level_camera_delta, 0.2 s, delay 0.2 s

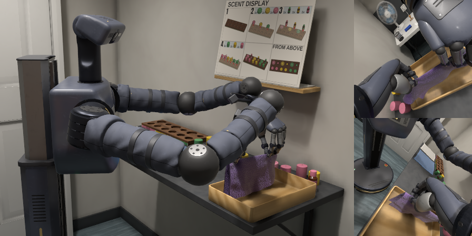R 184 406 1127, 0 100 0, -60 0 80, 0, tips 16 48 120, 18 62 126, 4 60 125, -12 55 122, -28 56 109. L 302 406 1215, 0 100 0, -60 0 80, 0, tips 16 -44 122, 22 -58 126, 3 -55 125, -12 -50 122, -28 -51 109. Base. Camera 1342, 0 24 97, 100 -1 0

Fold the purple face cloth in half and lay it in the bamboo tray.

R510519486500500500500t505529481i502474489m501489494r500500500l500500500 L510520487500500500500t505463477i497527487m502511494r500499500l500500500 B500500500
